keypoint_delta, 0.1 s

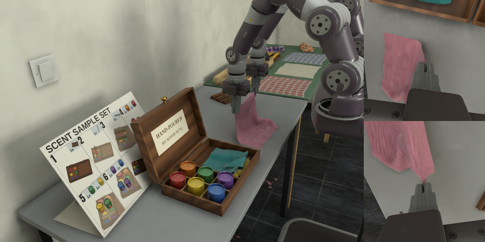R 304 506 1287, -1 100 -2, -86 0 52, 2. L 182 504 1077, 0 100 -1, -86 0 52, 2. Base. Camera 650, -3 45 89, 100 6 0

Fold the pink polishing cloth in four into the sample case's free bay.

R478524513498500501498500501 L479524513494500503502500499 B500500500
